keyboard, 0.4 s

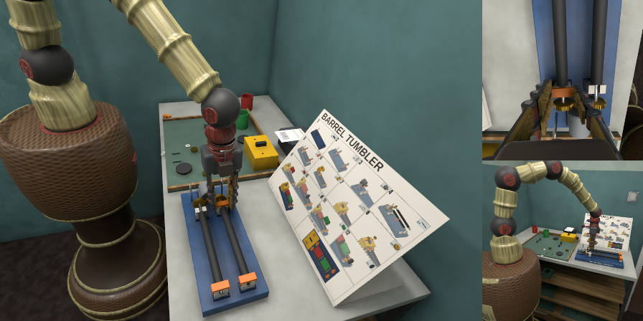R -29 523 481, 1 100 -1, -95 0 -30, 36. Base. Camera 604, 3 62 78, 100 -4 0

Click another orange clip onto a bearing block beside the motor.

> z15
